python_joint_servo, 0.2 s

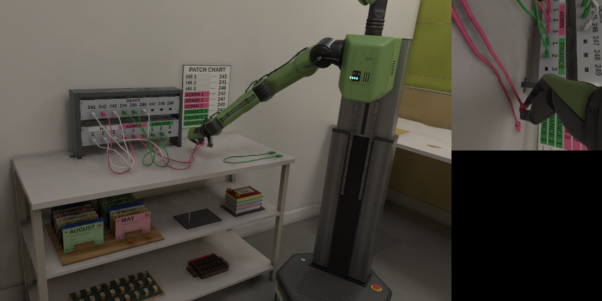R joints -20 55 55 -65 57, 104 -756 796, -72 -31 -62, 36 -93 5, 2, tips 14 34 125, 16 58 126, 6 44 66, -10 41 57. Torso joints 747. Base. Camera 1633 370 1352, -81 -51 -30, -55 83 7
arm.servo_j([-0.354, 0.965, 0.967, -1.141, 0.999])
arm.gripper.move(0.002)
arm.move_thumb(0.014, 0.034, 0.125)
arm.move_index(0.016, 0.058, 0.126)
arm.move_middle(0.006, 0.044, 0.066)
arm.move_ring(-0.010, 0.041, 0.057)
torso.move(0.747)
base.move(0.000, 0.000, 0.000)

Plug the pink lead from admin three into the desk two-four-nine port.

arm.servo_j([-0.371, 0.973, 0.989, -1.154, 1.008])
arm.gripper.move(0.000)
arm.move_thumb(0.020, 0.073, 0.105)
arm.move_index(0.024, 0.022, 0.105)
arm.move_middle(0.006, 0.044, 0.063)
